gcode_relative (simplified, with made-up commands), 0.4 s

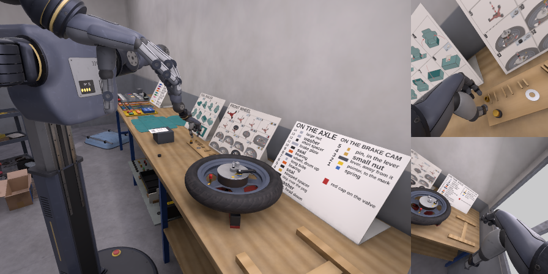R 470 -241 459, 21 15 -97, 79 55 26, 96, tips 15 -11 124, 21 103 125, 4 105 126, -13 105 122, -28 103 103. L 208 693 51, 0 0 -100, -62 -79 0, 13, tips 15 -26 124, 15 -66 125, 6 -43 74, -10 -40 66, -21 -39 59. Base. Camera 694 -568 523, -29 89 -34, 95 32 2

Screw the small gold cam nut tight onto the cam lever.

T2 G91 G1 X4.5 Y5.5 Z-18.3 A0.0 B0.0 C0.0 S13.1
